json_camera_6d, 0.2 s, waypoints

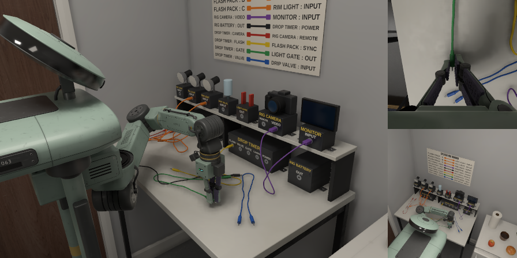R 60 224 1024, 6 92 38, 71 -31 63, 10. Base. Camera 630, -6 -93 -37
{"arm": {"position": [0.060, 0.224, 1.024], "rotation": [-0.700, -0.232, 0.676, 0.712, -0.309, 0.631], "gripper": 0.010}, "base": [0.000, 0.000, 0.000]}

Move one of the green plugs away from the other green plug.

{"arm": {"position": [0.057, 0.237, 1.024], "rotation": [-0.674, -0.241, 0.698, 0.737, -0.289, 0.611], "gripper": 0.000}, "base": [0.000, 0.000, 0.000]}
